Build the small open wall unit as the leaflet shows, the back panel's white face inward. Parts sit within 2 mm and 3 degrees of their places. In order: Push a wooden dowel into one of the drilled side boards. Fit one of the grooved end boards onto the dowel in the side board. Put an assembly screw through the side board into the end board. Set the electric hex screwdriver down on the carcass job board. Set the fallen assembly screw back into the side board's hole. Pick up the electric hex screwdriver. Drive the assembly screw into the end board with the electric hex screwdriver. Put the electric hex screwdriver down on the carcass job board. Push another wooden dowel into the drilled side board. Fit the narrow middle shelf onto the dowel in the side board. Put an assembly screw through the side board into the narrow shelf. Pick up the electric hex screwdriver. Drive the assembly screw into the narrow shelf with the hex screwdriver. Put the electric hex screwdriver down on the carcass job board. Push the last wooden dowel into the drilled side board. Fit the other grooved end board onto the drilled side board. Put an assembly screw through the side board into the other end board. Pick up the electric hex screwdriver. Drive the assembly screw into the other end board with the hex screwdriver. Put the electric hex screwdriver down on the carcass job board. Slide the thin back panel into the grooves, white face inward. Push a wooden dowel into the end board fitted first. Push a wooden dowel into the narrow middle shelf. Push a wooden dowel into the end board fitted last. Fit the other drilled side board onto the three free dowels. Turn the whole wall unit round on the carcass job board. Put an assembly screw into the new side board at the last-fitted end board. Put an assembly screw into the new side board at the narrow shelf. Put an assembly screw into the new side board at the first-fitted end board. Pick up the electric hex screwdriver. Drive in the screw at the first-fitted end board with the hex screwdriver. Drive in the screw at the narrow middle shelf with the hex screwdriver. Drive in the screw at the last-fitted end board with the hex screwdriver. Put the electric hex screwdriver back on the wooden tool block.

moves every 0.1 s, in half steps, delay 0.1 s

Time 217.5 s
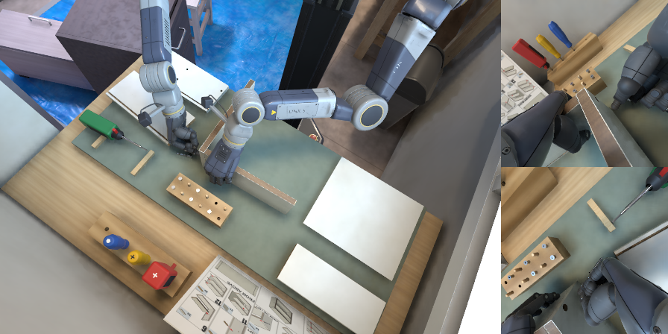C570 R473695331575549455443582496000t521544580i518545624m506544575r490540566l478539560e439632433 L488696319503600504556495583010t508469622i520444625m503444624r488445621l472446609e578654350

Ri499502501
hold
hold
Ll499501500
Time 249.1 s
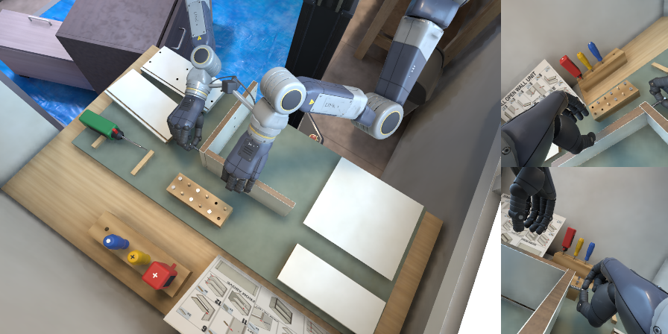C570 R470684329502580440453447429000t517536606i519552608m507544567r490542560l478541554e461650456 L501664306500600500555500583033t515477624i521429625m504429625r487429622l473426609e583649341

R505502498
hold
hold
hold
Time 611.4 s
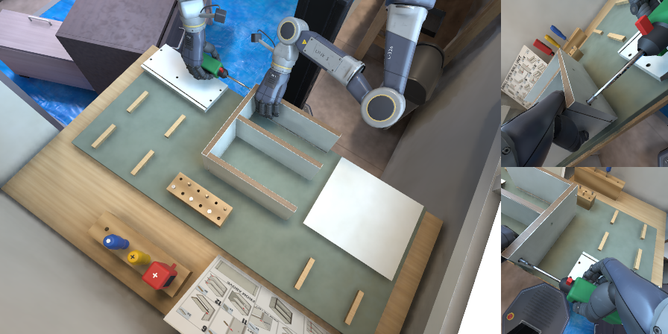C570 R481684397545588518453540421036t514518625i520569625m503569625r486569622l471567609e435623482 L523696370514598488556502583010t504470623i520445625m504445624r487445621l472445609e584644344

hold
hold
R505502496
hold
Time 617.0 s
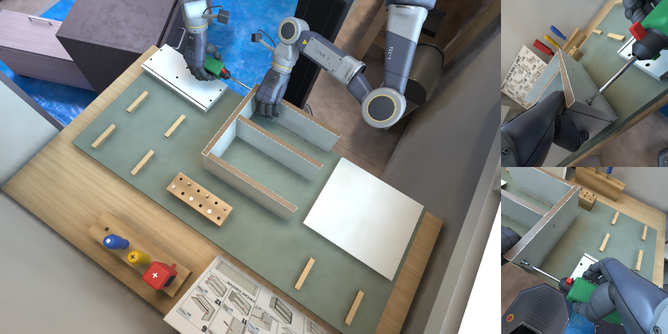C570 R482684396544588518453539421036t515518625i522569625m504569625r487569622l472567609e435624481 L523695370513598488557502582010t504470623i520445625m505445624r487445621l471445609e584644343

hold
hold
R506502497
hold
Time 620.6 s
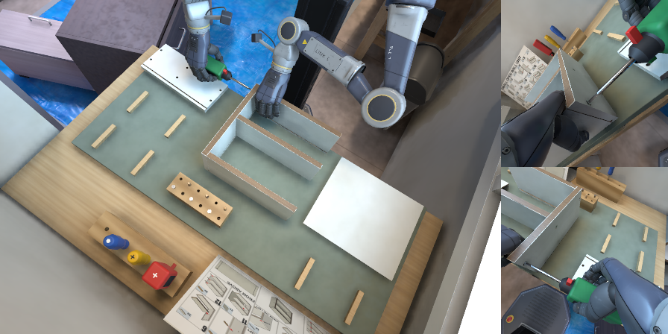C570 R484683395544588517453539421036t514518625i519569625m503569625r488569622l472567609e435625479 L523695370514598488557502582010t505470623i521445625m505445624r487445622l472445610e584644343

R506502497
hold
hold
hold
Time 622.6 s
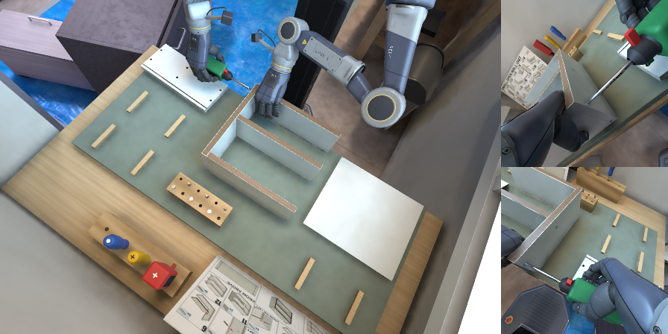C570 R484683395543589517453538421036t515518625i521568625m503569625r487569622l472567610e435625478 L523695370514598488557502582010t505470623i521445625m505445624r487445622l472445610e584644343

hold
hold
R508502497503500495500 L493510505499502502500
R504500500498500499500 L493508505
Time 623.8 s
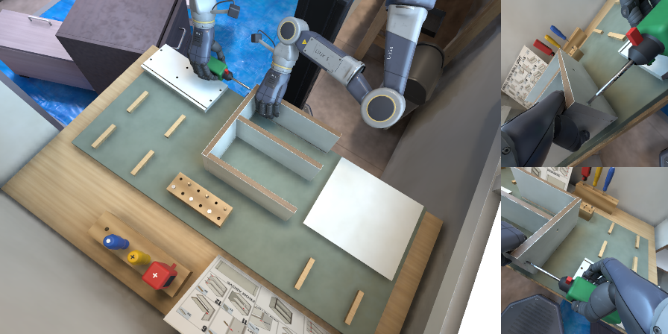C570 R484683395536593507451526417036t518519625i522570625m503570626r487569622l472567609e437624484 L523695370514598488557502582010t506470623i522445625m505445624r487445622l473445610e583644343

R467504515 Lt514453474r501507497l499502499
R467502515i500472490m501485495l500496499
R481502510t500549474i501467488m501484494l500497499
hold
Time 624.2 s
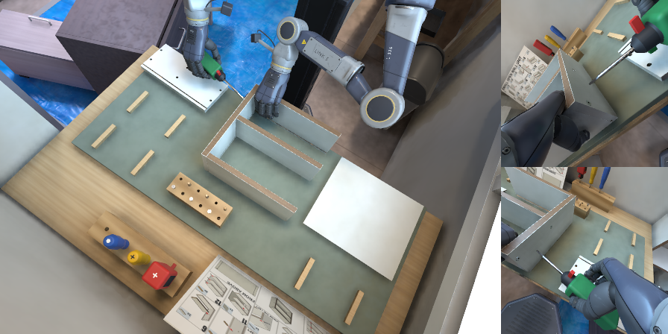C570 R479683398536593507450526417034t526524624i519574626m504570627r487567622l473564609e437621489 L523695370514598488557502582010t506470623i522445625m505445624r487445622l472445610e583644343

Rt497548475i499465488m501483493r501495499l500499500
Rt496548475
hold
Rt495549475l501499500
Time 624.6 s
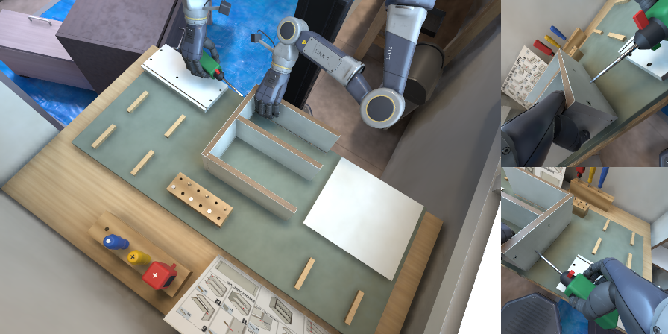C570 R479683398536593508450526418034t525523624i522574626m504571627r488567622l473563609e437621489 L523695370514598488557502582010t506470623i522445625m505445624r487445622l472445610e583644343

Lt513453474l500502499
R497502501t494549475i498466488l502499500
hold
Rt494549475m500482493r501493498l502497499
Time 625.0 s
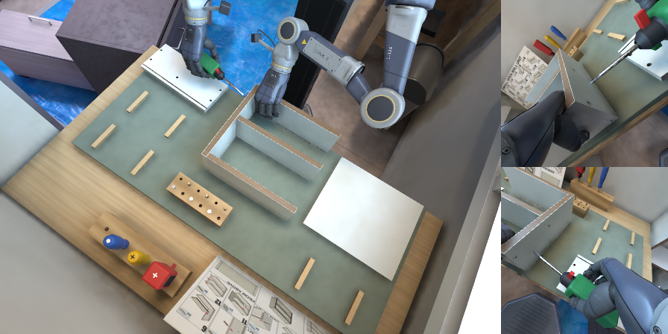C570 R479683398536593508450526418034t523523624i520574626m504571627r487568622l473564609e437621489 L523695370514598488557502582010t506470623i522445625m505445624r487445622l472445609e583644343

hold
Rt494548475l503498499
Rt492544479i501472491m502484493r501494498l503499500
Rt490541482i501474492m502485494r501495499l503500500
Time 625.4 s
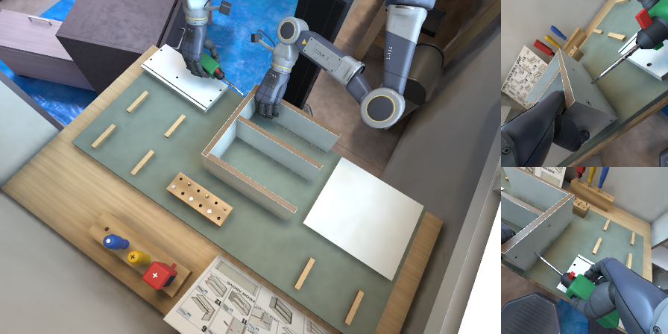C570 R479683398536593508450526418035t521523624i519573626m503571627r487568622l473565609e437621489 L523695370514598488557502582010t506470623i522445625m505445624r487445622l472445609e583644343

Rt490539484m501486494l503500500
Rt491538486i501477494m501487495r501494499
Rt494537486i501481495m501488495l503499499
Rt496537487i500484496m501489496l502499499 Lt512454475l501503499
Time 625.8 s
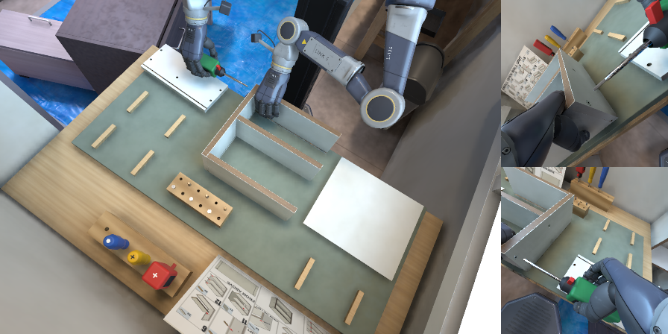C570 R479683398536593508450526418036t513519625i520570626m504570626r487570623l473569610e437621489 L523695370514598488557502582010t506470623i522445625m505445624r487445622l472445609e583644343

Ri499486496m500490496r501493498l502499499
Rt499536488l501498500
Rt500535489i500487497r501493498 L496502500t506474491i498512494m500506497r501504499l500501500
Rt501535489 Lt501500500i500501500m500501500r500501500l499500500
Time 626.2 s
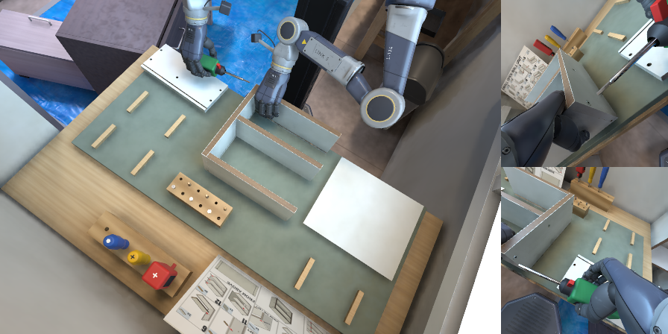C570 R479683398536593507450526418036t510519624i521569626m504571626r488572623l473573609e438621489 L523695370514598488557502582010t506470623i522445625m505445624r487445622l473445609e583644343

Lt500501500i500499500m500499500r500498500l500498500
Rt502534489r500493498l501497500 Lt500502500i501498500m500497500r500497500l500497500
Lt500502500i500496500m500496500r500496500l500496500
Lt503505500i500491500m500492500r500490500l501493500
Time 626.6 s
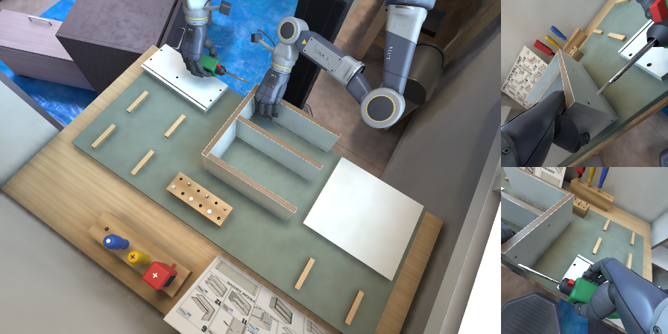C570 R479683398536593507450526418037t511519624i522570626m504571626r488572623l473573609e437621489 L523695369514598488557502582016t505473623i522442625m505442625r488442622l473442609e583644343

Rt502534490i499486496r501494499l500497500 Lt506507500i500487500m500488500r500487500l500489500
Lt507504500
Rt503534490 Lt506501501i499495500l499491500
hold
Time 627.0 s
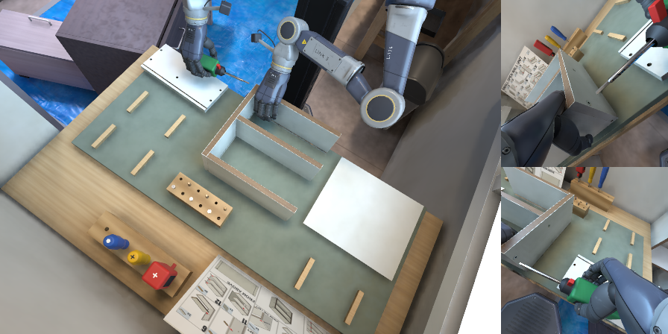C570 R479683398536593507450526418037t512519624i521570626m504571626r488572623l473572609e437621489 L523695370514598487557502582033t511479623i522431625m505431625r487430622l473432609e583644343

hold
Rt503534489l500496499 Lt501499500
hold
hold
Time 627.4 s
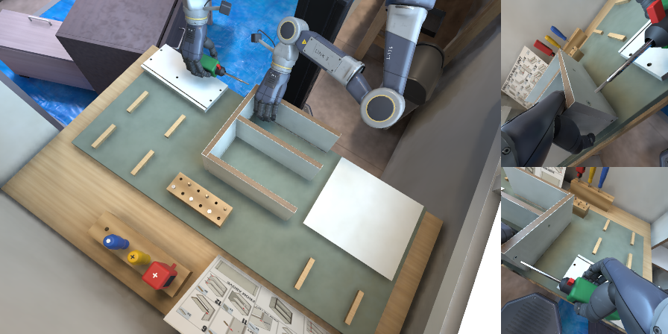C570 R479683398536593507450526418037t514519624i521570626m504571626r488572623l473571609e437621489 L523695370514598487557502582034t514478624i521429625m505430625r487429622l472427609e583644343

hold
R482500495497498501500 L496492500
R466500487496498503500 L496476500e516482483
R445500476495498506500t502534490i499484496r500495499l500497500 L496456500501502503500e515478481
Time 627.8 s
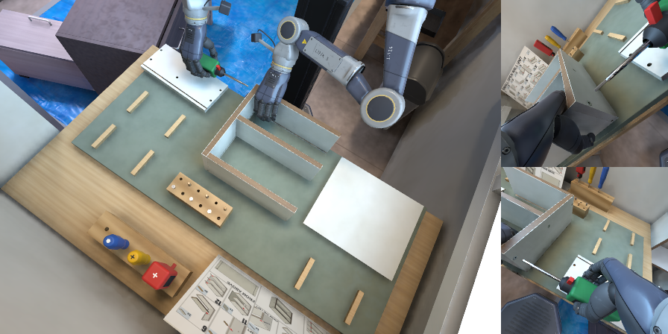C570 R477683398536593506450525417037t514520624i521571626m504571626r488571623l472570609e437619490 L523693370514598488557502582033t514478624i521429625m505430625r487429622l472427609e583643343

R426502465491498509500 L494442499e517478480
R412502461488498510500 L495438497506506505500e533472477
R407500458488498510500 L496438498511512510500
R405500457489498512500m500488496l501497500e482488470 L499444497515516515500
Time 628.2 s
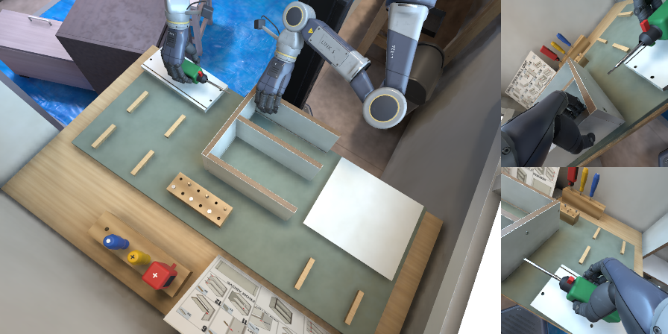C570 R460683389530595500450515415036t515520625i521571626m504571626r487571623l472569609e435616488 L523681370510599491560502580033t514478624i521429625m505430625r487429622l472427609e585639339

R405500457489498512500e483490468 L499450497518518518500
R405500457487498511500e485490469 L497460496514518516500
R406502460488498510500e485492467 L496470500511514513500
R411516467491498509500e490504468 L495484502508508506500
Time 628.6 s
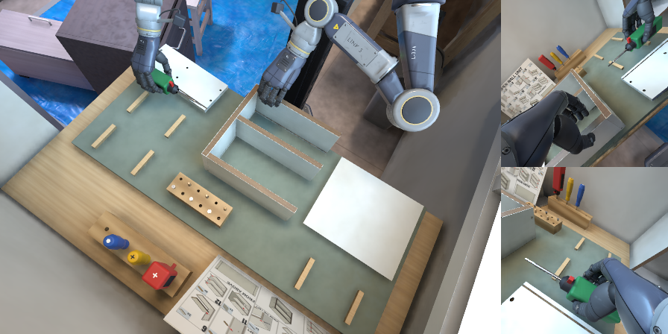C570 R442683380522597492450505413036t516520625i520571626m504571626r487570623l473569609e432613484 L523671369498600500569502573033t514478624i521429625m505430625r487429622l472427609e595634336

R416532474494498508500e493514469 L496494500
R431548484495498504500e495518470 L494498499502500501500
R448556495496500503500e499520477
R468550501
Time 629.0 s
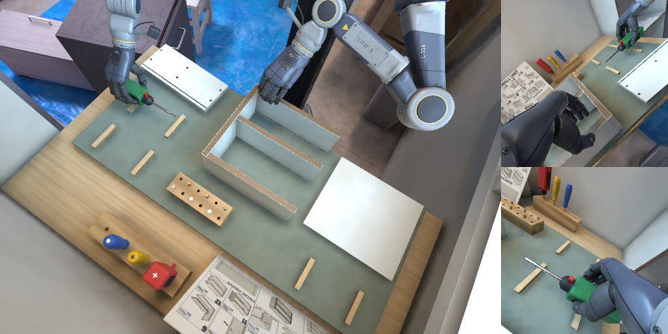C570 R424690373517598487452497413036t516520625i520571626m504571626r487570623l472569609e431615476 L523668370494600504571501570033t514478624i521429625m505430625r487429622l472427609e600632336

R481538501
R490526502
R490514502
R493510501
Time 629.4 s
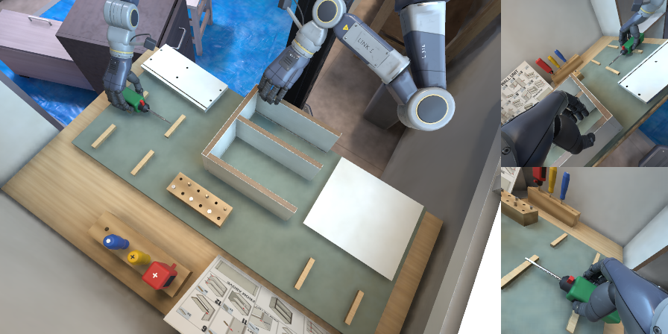C570 R421697373517598486451496413036t516520625i520571626m504571626r487570622l473568609e431618475 L523668370494600504571501570033t514478624i521429625m505430625r487429622l472427609e600632336

Rt499533490
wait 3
Rt498526493i500487497m501491497r500497499
Rt499509498i500496499m500497499r500499500l500499500
Rt500499500i500501500m500501500r500501500l500501500
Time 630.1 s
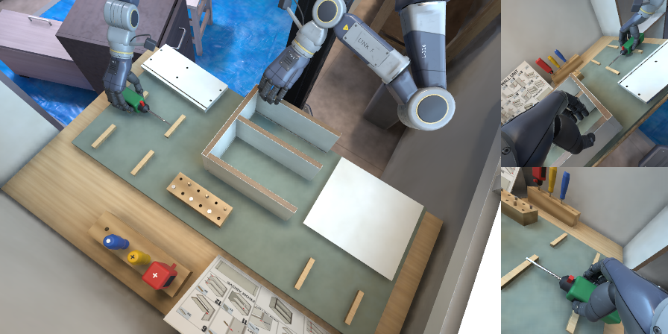C570 R421697373516598486451496413037t517519625i520571626m504571626r487570622l473568609e431618475 L523668370494600504571501570033t514478624i521429625m505430625r487429622l472427609e600632336

Rt500498500i500502500m500502500r500502500l500502500
R495510502t500497500i500503500m500503500r500504500l500504500
Rt500496500i500504500m500504500r500504500l500504500
Rt499491500i500510499m500511499r500512499l501511500
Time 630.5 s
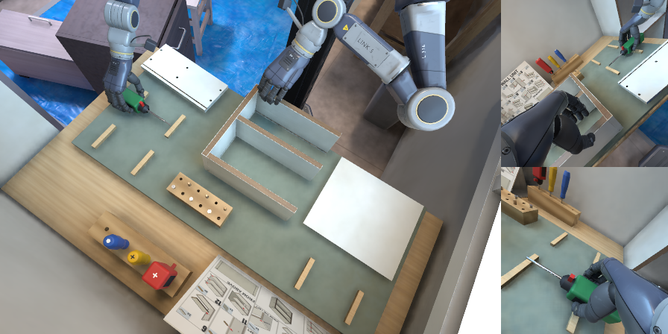C570 R421698373516598486451496413043t517517625i520575626m504574627r487573622l473571609e431618475 L523668370494600504571501570033t514478624i521429625m505430625r487429622l472427609e600632336

R493504501t499493500m500509499l500513500
Rt499497500i500505500r500507499
Rt499500500
hold
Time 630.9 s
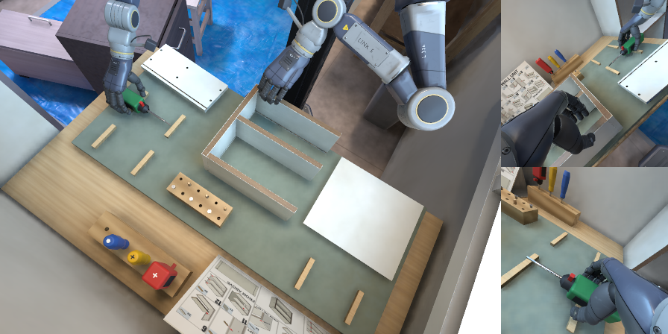C570 R421698373516598486451496413059t515510625i520584626m504584626r487584621l472585609e431618475 L523668370494600504571501570033t514478624i521429625m505430625r487429622l472427609e600632336

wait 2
R492488503r500499500 L498496487
R491470504 L501492471497500501500
R497446505m500499500e493462514 L508486450495500502500
R507426504 L514478431495498502500
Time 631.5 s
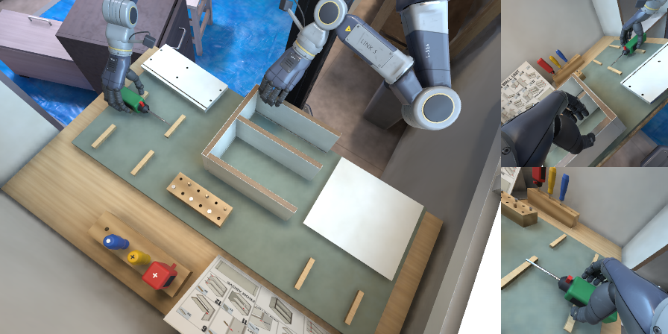C570 R421692374516598486451496413059t515510625i520583626m504584626r487583621l472585609e431614477 L524667365494600503571502570033t514478624i521429625m505430625r487429622l472427609e606628335

R529424493501500503500 L516474418494498503500e614438515
R550432481501502507500 L515472411492498503500
R569444468501504512500 L517474407492498503500
R579456458501506514500 L517476407492498503500
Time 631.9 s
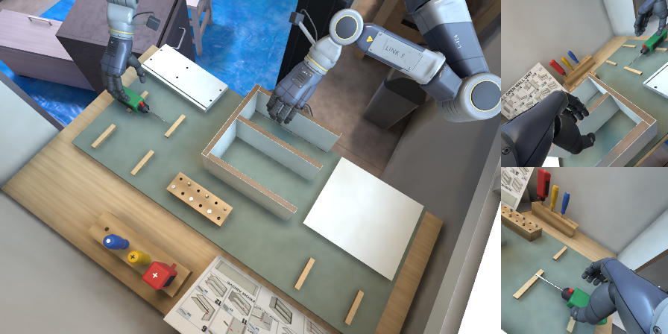C570 R430675372512598486450494413058t515510625i520583626m504583626r487583621l472585609e430610478 L529661346492600497570507571033t515478624i521429625m505430625r487429622l472427609e623617337

R583462453501508516500e490530425 L515480406492498503500e583456539
R583464453498508517500e489522404 L512486405494498503500e571460537
R581466454499506515500e491516389 L508494403494498503500e558470535
R576470459501504514500e496510378 L507498404494498503500e545476530
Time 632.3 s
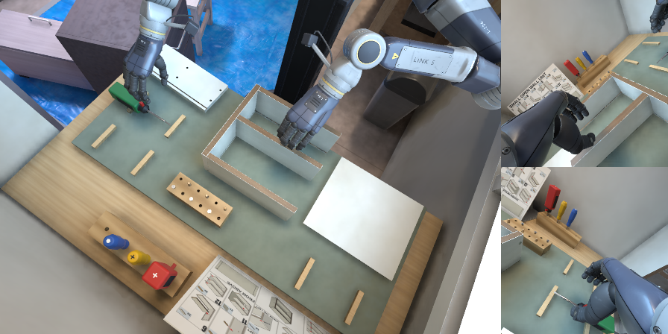C570 R449666362498599485447487416058t515510625i520583626m504583626r487583621l472585609e428615463 L534656325490599492569513571033t514478624i521429625m505430625r487429622l472427609e633609341

R554478470501504512500e502502393 L507498409495498502500
R533488481501504507500 L507498418495498502500
R514498491 L504500441
R501502498 L499500463497500501500
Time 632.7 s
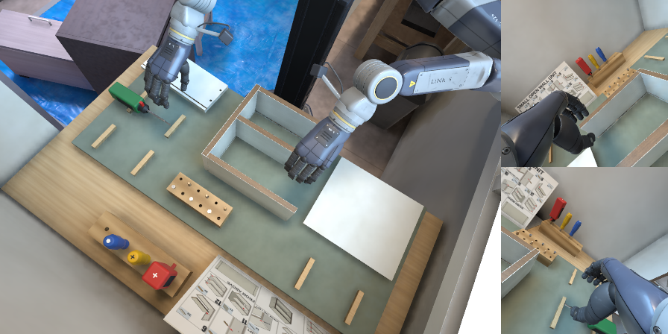C570 R461661356490599486445483418058t515510625i520583626m504583626r487583621l472585609e429616450 L536655306488599488568517572033t514478624i521429625m505430625r487429622l472427609e635605342

L495502484497500501500
hold
hold
hold
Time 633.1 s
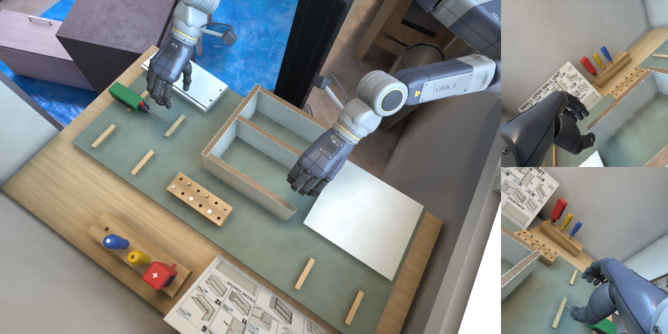C570 R461661356491599486445483418058t515510625i520583626m504583626r487583621l472585609e429616450 L537655302488598487568518571033t514478624i521429625m505430625r487429622l472427609e635606342

hold
hold
R494506499 L494504503
hold
hold
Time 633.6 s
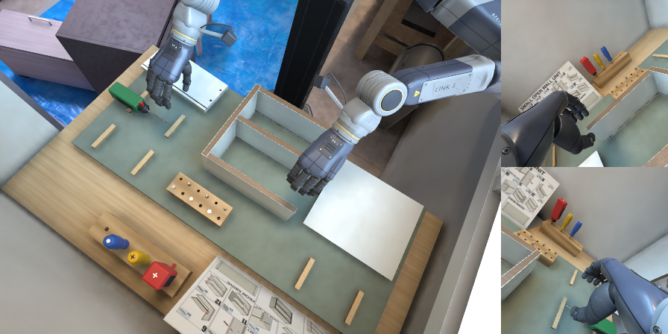C570 R461661356491599486446483418058t515510625i520583626m504583626r487583621l472585609e429616450 L536655302488598487568518571033t514478624i521429625m505430625r487429622l472427609e635606342

hold
B498504500
B493515500
B486529500
B481539500
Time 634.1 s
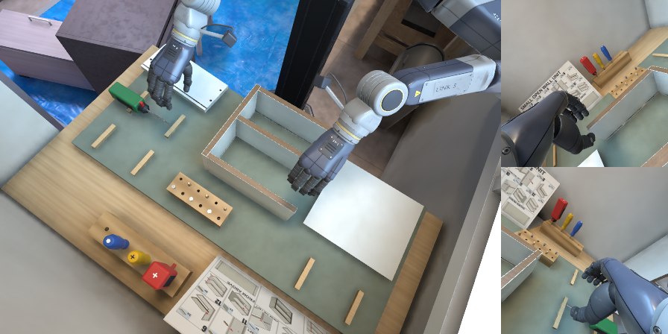C570 R463662356491599486445484418058t515510625i520583626m504583626r487583621l472585609e435616449 L539656302489598487568517571033t515478624i521429625m505430625r487429622l472427609e642606342

B480545502
B482542502
B486531501
R482506504498500499500 B493514500
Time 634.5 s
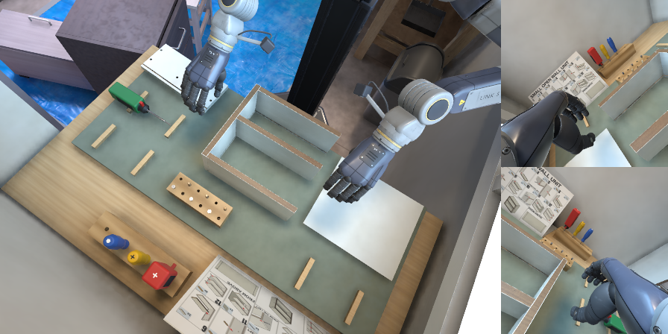C570 R486661352490599486446483418058t515510625i520583626m504583626r487583621l472585609e454616446 L562656298487598487567518572033t514478624i521429625m505430625r487429622l472427609e661606339

R485504503
hold
hold
hold
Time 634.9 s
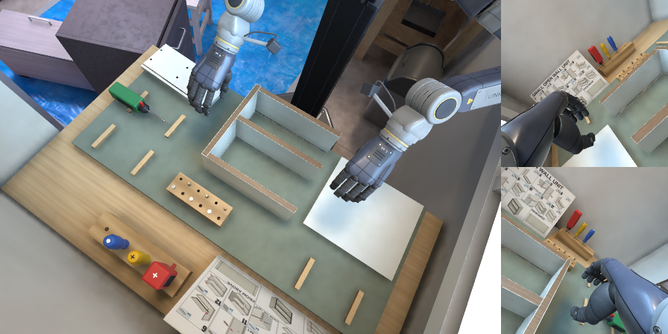C570 R485662352491599485446483418058t515510625i520583626m504583626r487583621l472585609e455616444 L561656299488598487568517571033t515478624i521429625m505430625r487429622l472427609e662606339

hold
hold
hold
hold
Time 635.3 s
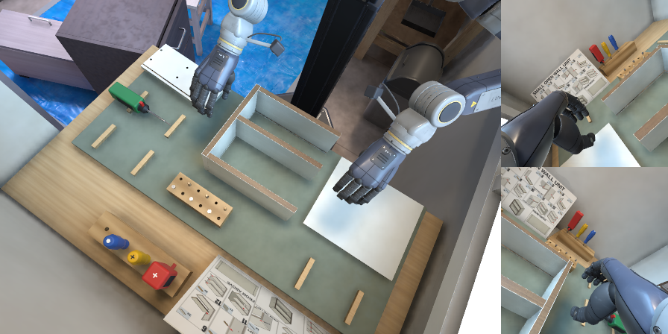C570 R486661351490598485446483418058t515510625i520583626m504583626r487583621l472585609e455616444 L562656298488598487568518572033t514478624i521429625m505430625r487429622l472427609e663606340

hold
hold
Le506526510
Le502558517
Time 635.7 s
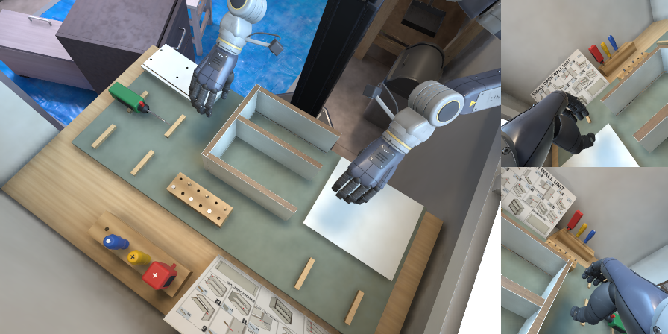C570 R486661352490598485446483418058t515510625i520583626m504583626r487583621l472585609e455616444 L562656298488598487568518571033t514478624i521429625m505430625r487429622l472427609e662608340

Le497576523
Le491578525
Le486578527
Le481576528
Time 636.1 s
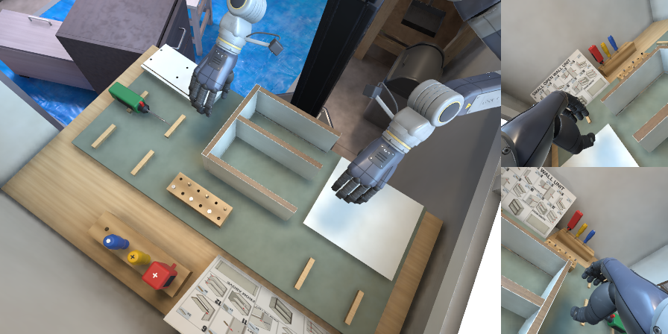C570 R486661352491598485446483418058t515510625i520583626m504583626r487583621l472585609e455616444 L562656298488598487568518571033t514478624i521429625m505430625r487429622l472427609e660625345

Le476570528
Le471568530
Le466564530
Le474548524
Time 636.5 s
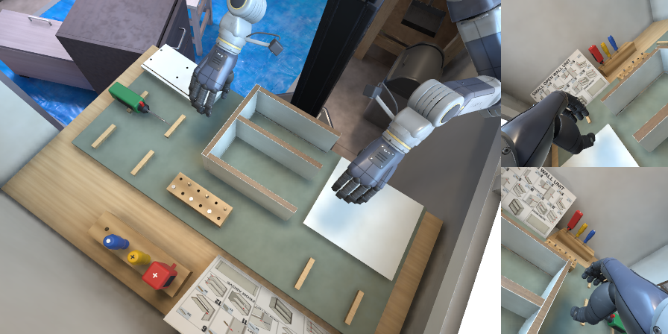C570 R486661352490598485446483418058t515510625i520583626m504583626r487583621l472585609e455616444 L562656298488598487568518571033t514478624i521429625m505430625r487429622l472427609e652640350

hold
hold
hold
Lt500502501i500496501m499499501
